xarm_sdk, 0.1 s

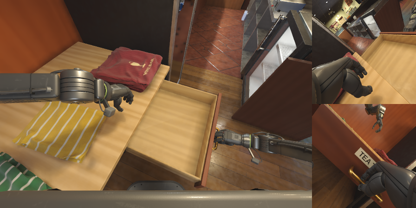R 360 -312 669, 18 40 -90, 33 84 44, 2, tips 12 32 104, 18 47 106, 0 47 106, -12 49 103, -25 46 93. L 405 114 929, 0 0 -100, -83 56 0, 29, tips 12 -18 104, 17 -60 105, 3 -60 105, -11 -61 102, -23 -62 92. Base. Head 0 54. Camera 128 1 1328, 58 0 -82, 0 -100 0
right.set_servo_cartesian([360.2, -312.3, 669.3, 154.0, 1.0, 158.1])
right.set_gripper_position(22)
right.move_thumb(12.4, 32.0, 103.7)
right.move_index(17.7, 46.6, 105.6)
right.move_middle(0.4, 46.8, 105.7)
right.move_ring(-11.6, 48.5, 103.0)
right.move_little(-24.8, 46.0, 93.1)
left.set_servo_cartesian([405.3, 114.3, 929.4, -179.9, -0.2, -124.2])
left.set_gripper_position(306)
left.move_thumb(12.0, -18.5, 104.3)
left.move_index(17.5, -60.0, 105.2)
left.move_middle(3.0, -60.1, 105.2)
left.move_ring(-10.9, -60.5, 102.3)
left.move_little(-23.3, -62.1, 92.1)
base.move(0.0, 0.0, 0.0)
head.move(0.0, 54.4)

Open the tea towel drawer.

right.set_servo_cartesian([353.9, -326.4, 672.7, 154.3, 0.6, 157.5])
right.set_gripper_position(0)
right.move_thumb(18.9, 70.2, 77.4)
right.move_index(15.9, 22.2, 92.7)
right.move_middle(3.8, 34.6, 98.9)
right.move_ring(-9.5, 40.8, 99.5)
right.move_little(-22.6, 40.7, 90.7)
left.set_servo_cartesian([404.5, 114.0, 929.9, -179.8, -0.1, -124.2])
left.set_gripper_position(308)
left.move_thumb(12.2, -18.6, 104.4)
left.move_index(17.4, -60.1, 105.1)
left.move_middle(3.0, -59.3, 105.1)
left.move_ring(-10.8, -59.7, 102.3)
left.move_little(-23.3, -61.7, 92.1)
base.move(0.0, 0.1, 0.0)
head.move(-0.1, 54.4)
